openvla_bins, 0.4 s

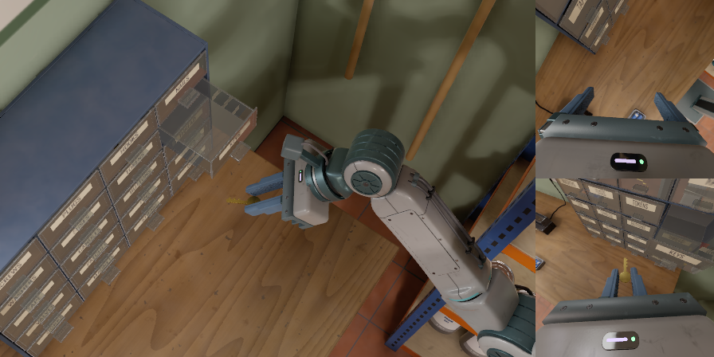R -18 31 1060, -74 24 63, 5 -91 41, 21. L -261 326 956, -5 14 99, 99 11 4, 110. Camera 1238, 4 -41 -91

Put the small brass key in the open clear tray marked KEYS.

120 66 108 125 157 140 2 128 128 128 128 128 128 255
